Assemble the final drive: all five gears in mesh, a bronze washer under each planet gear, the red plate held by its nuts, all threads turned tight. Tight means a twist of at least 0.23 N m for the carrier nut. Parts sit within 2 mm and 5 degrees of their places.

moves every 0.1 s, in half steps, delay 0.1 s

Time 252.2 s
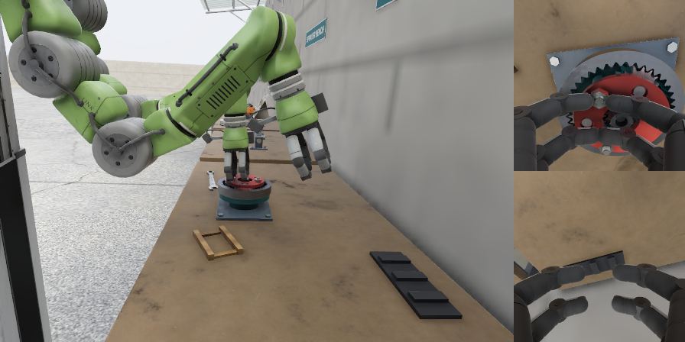C515 R531539388542591500518492598025t518479631i518521630m482520631r482480631e444530388 L491566458510599496530501595011t518514630i518486630m482493627r482506628e411523475

L484502488500624500500t500497499i500507497
Re502502500 L481502492500624500500m500501500r500499500e501478504
L479502493498624500500m500501499r500499499
L478502497498622500500
L477502501500622500500i500506497m500500499r500500499
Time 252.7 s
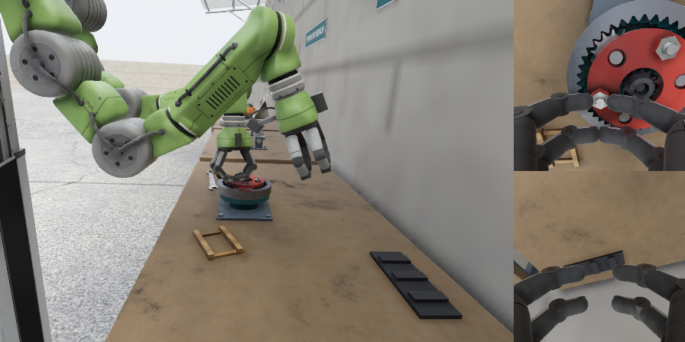C515 R531538388542591500518492598025t518479631i518521630m482520631r482480631e445530388 L487566455501599489599500514012t518514630i518486630m482493628r482507628e412518476

L478502505500624498500
L479502510500624498500m500501499r500499499
L480502514500622500500t500495498i500508497m500502499r500498499
L484502517500622500500t500494497i500509496m500503499r500497499
L487502520500622500500
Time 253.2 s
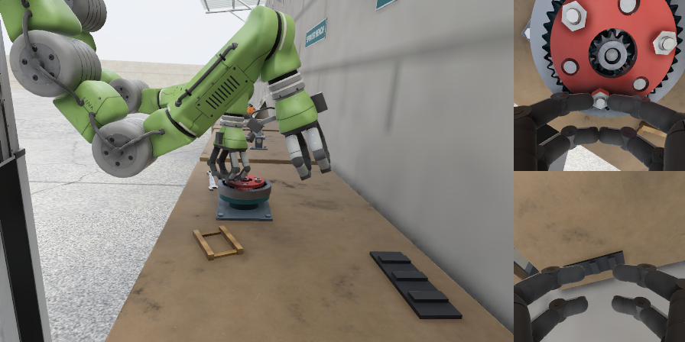C515 R531538388542591500518492598025t518479631i518521630m482520631r482480631e445530388 L483566457492599494556499417011t518514630i518487630m482493628r482506628e412511476

L491502521500624500500t500496498i500507497m500502499r500498499
L495502521500624500500t500499499i500502499m500500499r500500499
L498502520500614500500t500501500i500499500m500499500r500501500
L499502512500572500500t500501500m500498500r500502500
L499500506500528500500t500502500i500498500m500498500r500502500
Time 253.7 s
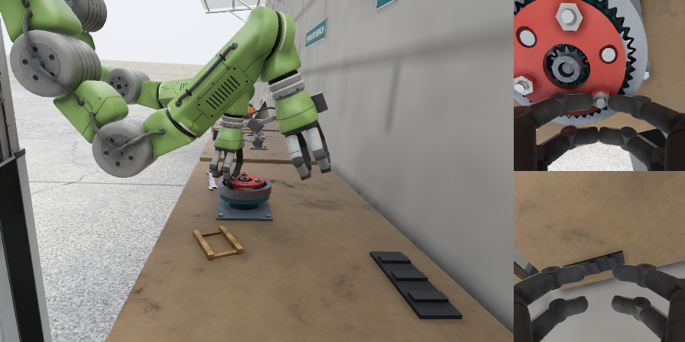C515 R531538388542591500518492598025t518479631i518521630m482520631r482480631e445530388 L482566462491600503462499407014t518516630i518485630m482492628r482507628e412506475

Lt500502500i500497500m500497500r500503500
Lt500506501i500494500m500492501r500508501
Lt500507501m500490502r500510502
Lt500503500i500497500r500509502
Lt500499500m500495502
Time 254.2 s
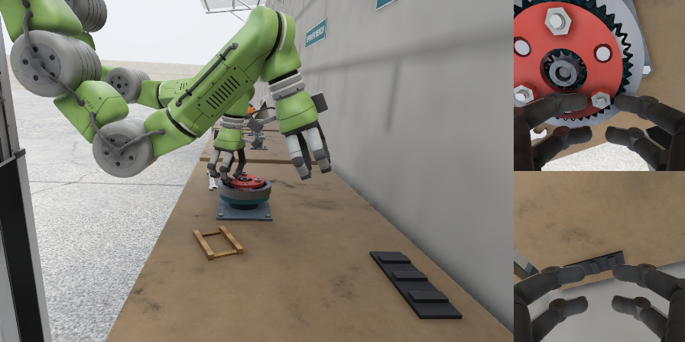C515 R531538388542591500518492598025t518479631i518521630m482520631r482480631e445530388 L482566462491599503460499408026t518522631i518480631m482482629r482518629e412506475

L496498499500490500500m500497501r500503501
L495498493500450500500r500502501
L495496487500408500500
L497498485500388500500
L501498486500386500500
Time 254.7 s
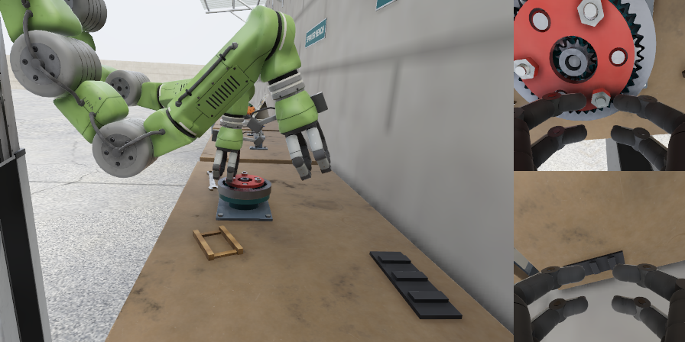C515 R531538388542591500518492598025t518479631i518521630m482520631r482480631e445530388 L482566459490599498514500401025t518520631i518480631m482480630r482520630e412509475

L505498487500386502500
L507498487500386502500e502518502
L509500488500388500500
L510498490500388500500
L513498495500386500500
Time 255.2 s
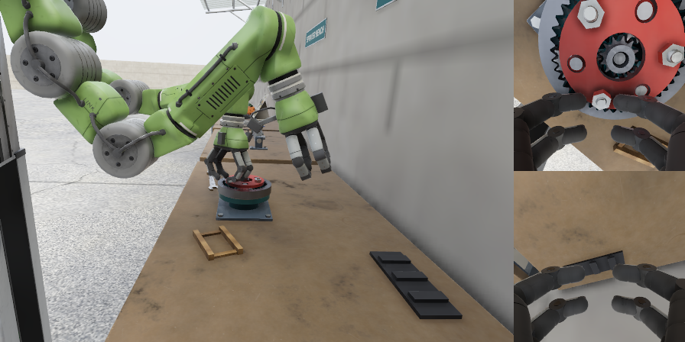C515 R531538388542591500518492598025t518479631i518521630m482520631r482480631e445530388 L485566456496599490592500462025t518520631i518480631m482480630r482520631e412515476

L515498499500386500500
L514500503500386500500
L513500505500386500500
L512498509500386500500
L511498513500386500500
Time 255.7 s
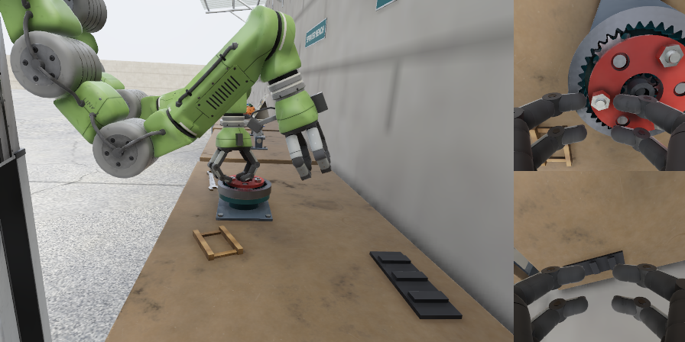C515 R531538388542591500518492598025t518479631i518521630m482520631r482480631e445530388 L489566456506599491580500560025t518520631i518480631m482480630r482520631e411521476

L509498514500386500500
L505498515500386500500
L500500516498386500500
L498500518498386500500
L496500518500386502500
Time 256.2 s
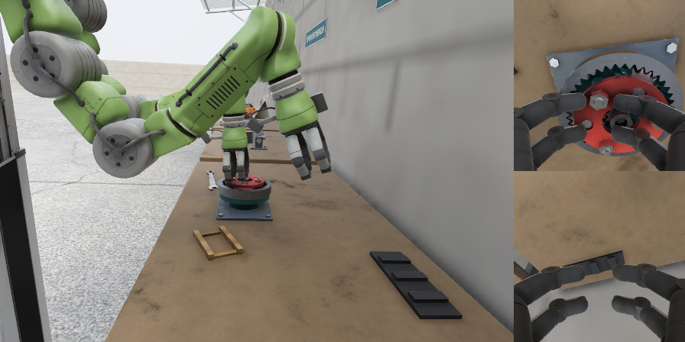C515 R531538388542591500518492598025t518479631i518521630m482520631r482480631e445530388 L491566461511599500488501599025t518520631i518480631m482480630r482520631e411524475

L492498517500386502500
L489498514500386500500
L485500513500386500500
L483500511500386502500
L482500508500388502500t500496499i500503500m500503500r500497500
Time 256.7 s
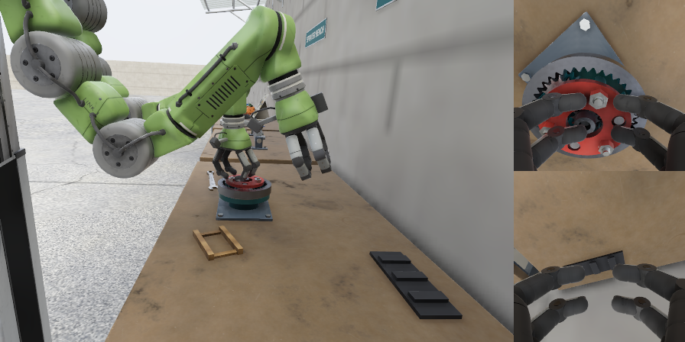C515 R531538388542591500518492598025t518479631i518521630m482520631r482480631e445530388 L488566464504600509408500540025t518520631i518480631m482480630r482520631e413525474

L481500504500388500500t500494499i500505500m500505500r500495500
L482500500500396500500i500505500
L488500499500438500500i500505500m500505500r500495500
L494498501500478500500t500498500i500501500m500505500r500495500
Lt500502500m500501500r500499500
